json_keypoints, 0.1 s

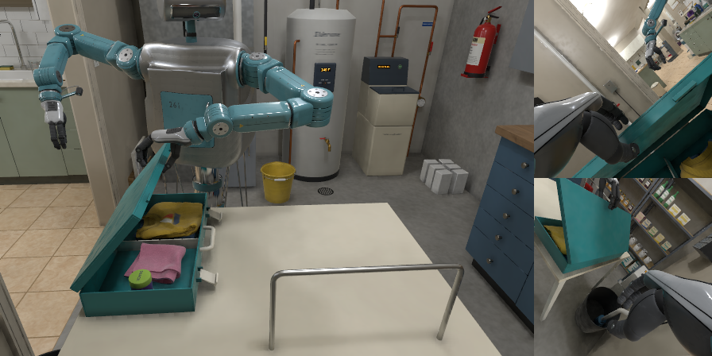R 334 -360 1043, 0 1 -100, 82 57 1, 34, tips 15 23 124, 21 71 125, 4 71 126. L 458 65 1072, 16 -42 -89, -31 84 -45, 38, tips 16 -20 124, 21 -74 125, 4 -74 125. Base. Camera 1232 596 1477, -86 -23 -45, -27 96 1
{"right": {"points": [333.6, -360.5, 1163.0, 311.9, -375.2, 1042.8, 355.9, -344.5, 1043.1], "thumb": [15.1, 22.6, 124.0], "index": [20.8, 71.1, 125.3], "middle": [3.9, 71.3, 125.5]}, "left": {"points": [438.6, 116.3, 1178.9, 448.5, 89.8, 1058.7, 466.6, 41.1, 1085.0], "thumb": [15.5, -20.3, 124.0], "index": [21.3, -73.5, 125.3], "middle": [3.9, -73.5, 124.8]}, "base": [0.0, 0.0, 0.000]}

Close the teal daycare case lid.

{"right": {"points": [333.4, -360.2, 1163.1, 311.6, -375.0, 1043.0, 355.8, -344.2, 1043.3], "thumb": [15.3, 22.5, 124.5], "index": [20.8, 71.2, 125.3], "middle": [4.0, 71.4, 125.5]}, "left": {"points": [430.8, 136.8, 1162.7, 443.0, 103.9, 1044.5, 460.2, 57.7, 1072.8], "thumb": [15.8, -20.7, 123.7], "index": [21.3, -73.1, 125.8], "middle": [3.9, -72.8, 125.6]}, "base": [0.0, -0.2, 0.000]}
